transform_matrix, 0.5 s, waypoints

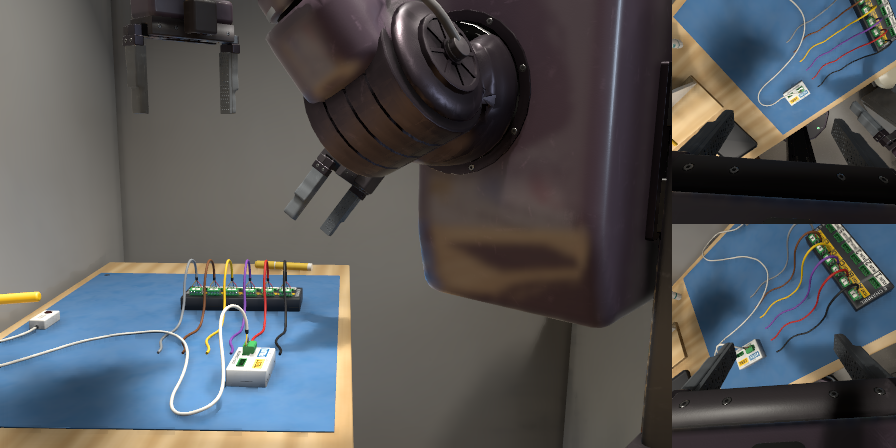R 443 -53 177, 39 45 -80, 30 -88 -35, 110. L 449 150 339, 0 0 -100, 0 -100 0, 110. Base. Camera -215 582 334, 68 -71 -18, -72 -69 1
right matrix: 0.870 0.304 0.388 0.443 0.106 -0.885 0.454 -0.053 0.482 -0.353 -0.802 0.177; gripper: 0.110
left matrix: 1.000 0.000 -0.003 0.449 0.000 -1.000 0.001 0.150 -0.003 -0.001 -1.000 0.339; gripper: 0.110
base: 0.000 0.000 0.000

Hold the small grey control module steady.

right matrix: 0.657 0.570 0.494 0.409 0.428 -0.821 0.378 0.012 0.621 -0.037 -0.783 0.158
left matrix: 1.000 0.000 -0.002 0.449 0.000 -1.000 0.001 0.151 -0.002 -0.001 -1.000 0.339
